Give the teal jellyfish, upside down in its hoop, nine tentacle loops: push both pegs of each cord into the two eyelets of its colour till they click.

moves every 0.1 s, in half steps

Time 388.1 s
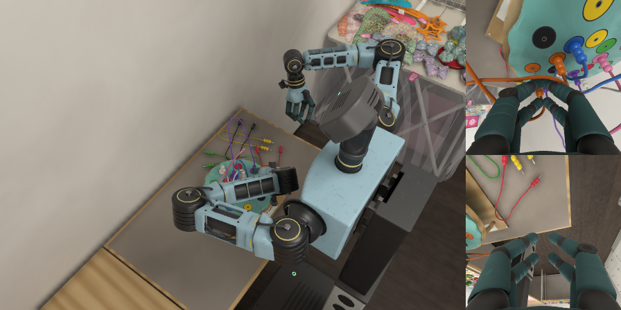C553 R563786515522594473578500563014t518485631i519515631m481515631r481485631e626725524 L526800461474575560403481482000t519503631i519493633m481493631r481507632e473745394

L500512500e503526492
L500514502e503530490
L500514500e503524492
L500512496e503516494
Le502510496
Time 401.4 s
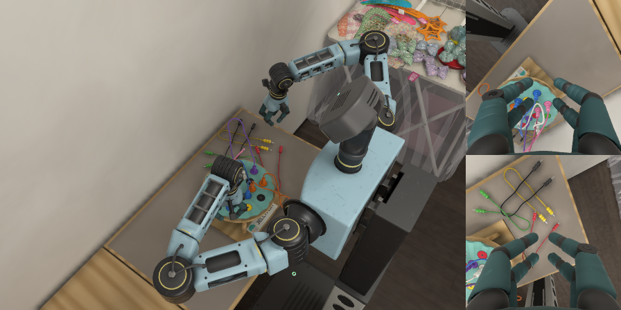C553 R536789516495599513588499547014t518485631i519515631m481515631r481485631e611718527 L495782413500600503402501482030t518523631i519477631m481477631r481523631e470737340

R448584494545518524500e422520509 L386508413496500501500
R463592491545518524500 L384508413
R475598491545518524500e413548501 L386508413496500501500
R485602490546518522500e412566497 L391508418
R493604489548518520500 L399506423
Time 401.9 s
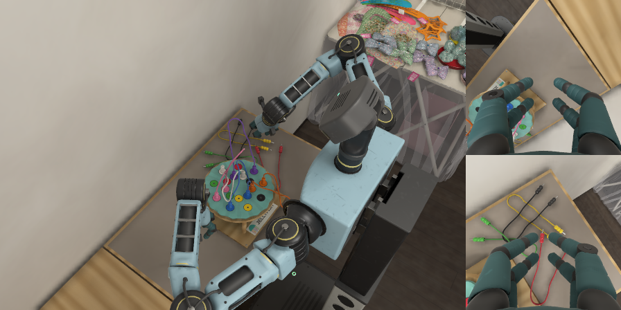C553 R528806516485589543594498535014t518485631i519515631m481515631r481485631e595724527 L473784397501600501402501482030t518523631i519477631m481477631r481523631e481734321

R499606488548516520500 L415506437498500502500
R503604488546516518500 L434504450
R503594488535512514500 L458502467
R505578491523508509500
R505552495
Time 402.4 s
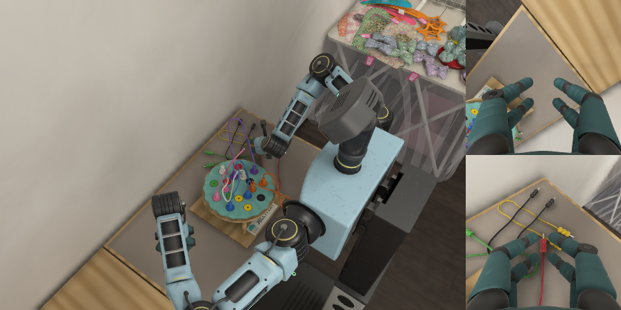C553 R527824515483573566597499526014t518485631i519515631m481515631r481485631e578739523 L460785388501600501402501482030t518523631i519477631m481477631r481523631e486732315

hold
R504510499502500502500
hold
hold
hold
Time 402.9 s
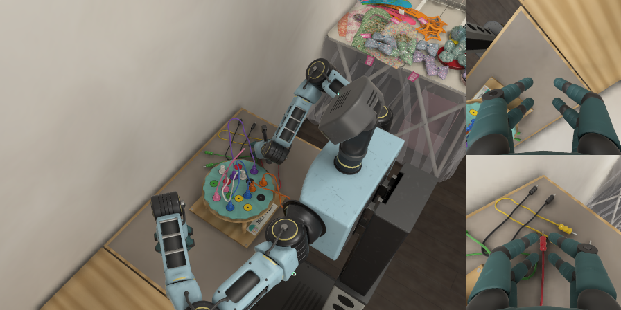C553 R527828515482571568597500525014t518485631i519515631m481515631r481485631e577742522 L460785388500600500402500482030t518523631i519477631m481477631r481523631e486732315

hold
hold
R504500502 L504498502
R503500504
L504498502
R504500502
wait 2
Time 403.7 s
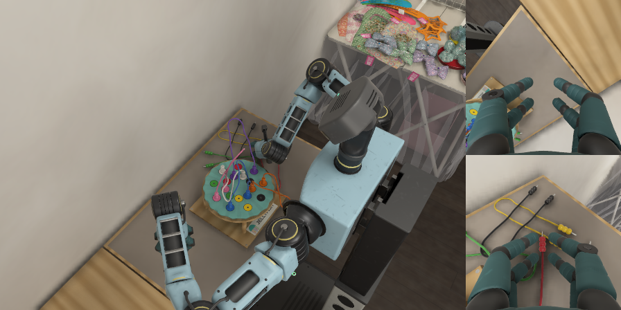C553 R528828515482571568597500525014t518485631i519515631m481515631r481485631e577742522 L460785388500600500402500482030t518523631i519477631m481477631r481523631e485732316

R499518508498500500500
R494534513494500499500
R494540513
R497534510
R500524504
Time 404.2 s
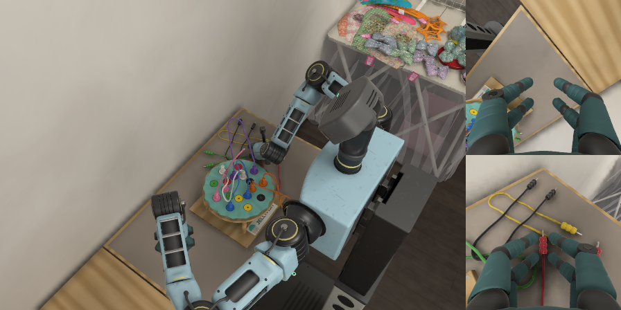C553 R527834517483572567597500525014t518485631i519515631m481515631r481485631e577744522 L460785388500600500402500482030t518523631i519477631m481477631r481523631e485732316

R500516500
hold
hold
R502502500
Rt500505500i500495500m500495500r500505500
hold
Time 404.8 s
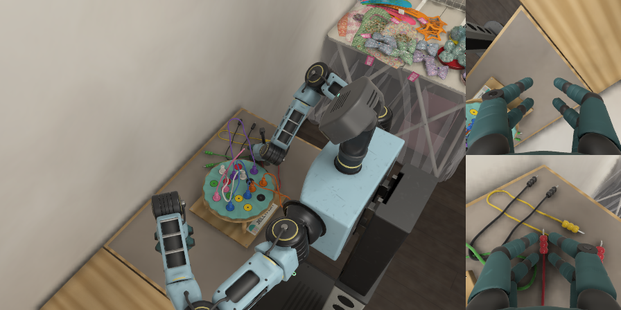C553 R526835517483572567597500525013t518486631i519515631m481515631r481485631e576745521 L460785388500600500402500482030t518523631i519477631m481477631r481523631e485732316

Ri500494500r500505500
Rt500505500i500494500m500494500r500505500
Rt500505500i500494500m500493499r500505500
Rt500505500i500494500r500505500
Rt500505500i500494500m500493499r500505500
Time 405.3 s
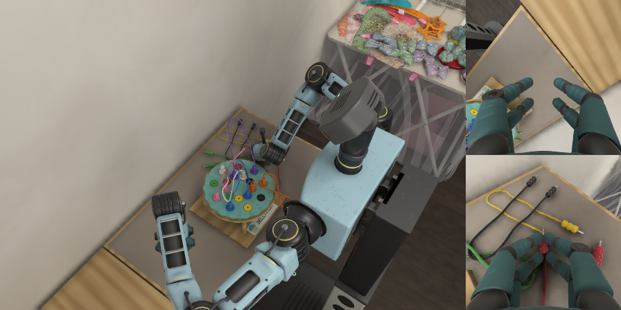C553 R527835517483573567597500525000t518493631i519507632m481511632r481493631e576745521 L460785388500600500402500482030t518523631i519477631m481477631r481523631e485732316

Rt500505500i500494499m500493499r500505500
Rt500506500i500493499r500506500
R502502500t500506499m500492499
R502498502m500491499
R502480502496500500500
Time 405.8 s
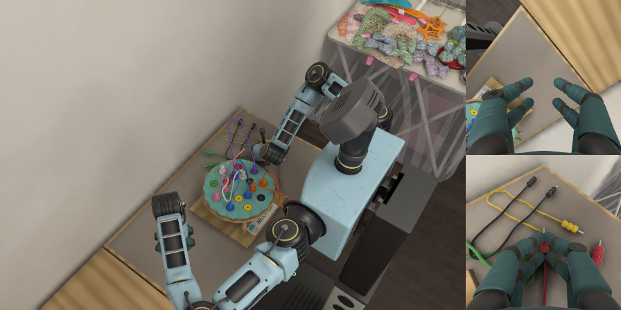C553 R527835517483573567597500525000t518495633i519507634m481511633r481495633e576745521 L460785388500600500402500482030t518523631i519477631m481477631r481523631e485732316

R500456504492498499500m500489498r500505498
R499420506480498496500t500510496i500485494m500487494r500513494
R501392506469498490500t500517491i500475486m500477487r500524487e567414532
R501374508459498489500t500523486i500465477m500467478r500534477e581408528 Le498498502
R499374508455496488500t500525485i500463474m500465476r500536475
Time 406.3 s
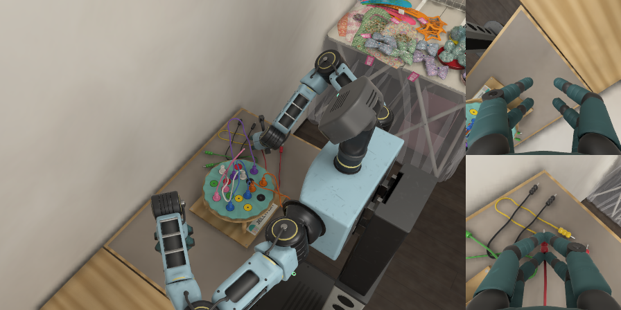C553 R526821518485582556597499526000t518497632i519506634m481509633r481495633e585734526 L460785388500600500402500482030t518523631i519477631m481477631r481523631e486732316

R499406506465498492500t500524485m500465476r500535475
R500444502t500522487i500465477m500468479r500532478
Rt500518490i500470482m500473484r500527483
Rt500514493i500476487m500479489r500521488
R502496500498500500500t500510495i500482491m500486493r500515492
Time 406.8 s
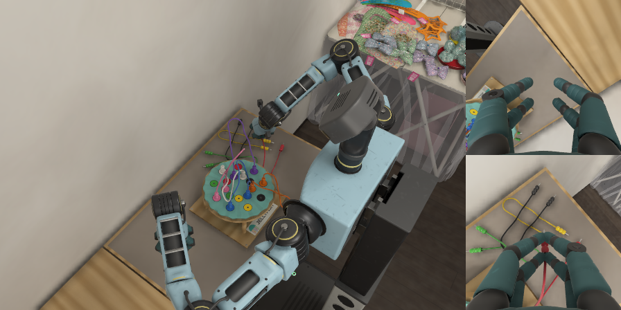C553 R526810518488590543596500527000t518497632i519507634m481508633r481496633e594727527 L460785388500600500402500482030t518523631i519477631m481477631r481523631e485732316

Rt500509496i500485493m500488494r500513494
hold
hold
hold
hold
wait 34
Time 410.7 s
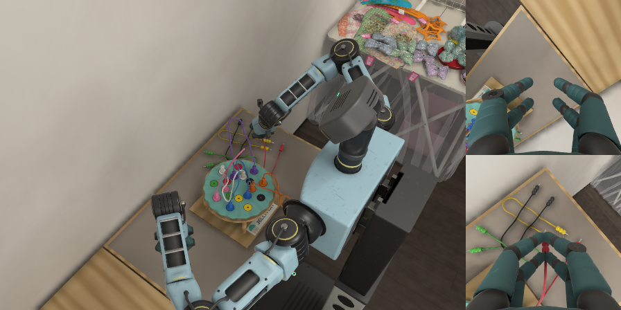C553 R526809518488590542596500527000t518496632i519507634m481509633r481496633e594727528 L460785388500600500402500482030t518523631i519477631m481477631r481523631e485732316

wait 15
R502476498498500500500
R502450500492502497500
R502414502482506496500
R500386502471510492500
R493366491461512491500
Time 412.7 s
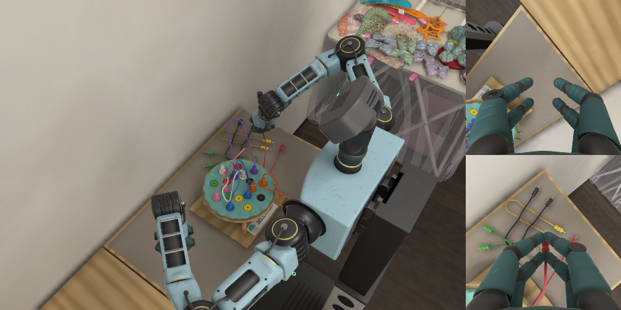C553 R526799518491593536597500525000t518496632i519507634m481509633r481496633e598723528 L460785388500600500402500482030t518523631i519477631m481477631r481523631e485732316

R485360478455512490500e509454493
R471364454451512490500e481454490
R460376433451514490500e459456487
R449396411451514490500e437466484
R440416396451514492500e426476481
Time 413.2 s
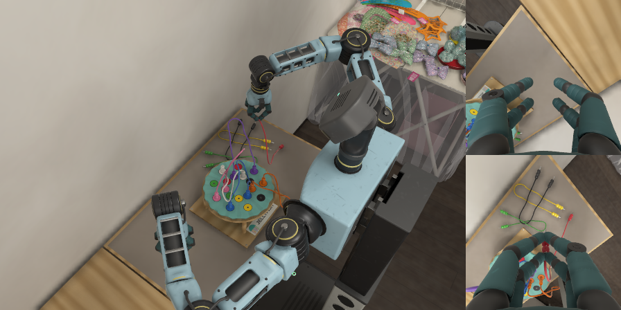C553 R521775510499600507599500516000t518496632i519507634m481509633r481496633e595715526 L460785388500600500402500482030t518523631i519477631m481477631r481523631e485732316

R436442383450514494500e420488480
R432468379450514494500e420502480
R438512385450514496500e427524485
R446556401452514496500e439546490
R464598431454514498500e466570502
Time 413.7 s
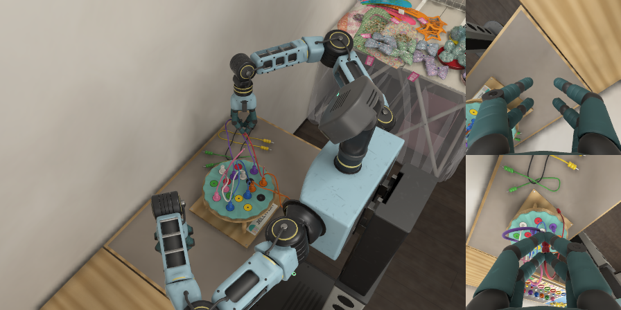C553 R508771487502597475600499507000t518496632i519507634m481509633r481496633e581716523 L460785388500600500402500482030t518523631i519477631m481477631r481523631e485732316

R479624459456512499500e481580506
R492632481466510500500
R501624492478508501500i500484493m500486494
R502602496m500487494r500513494
R504576499
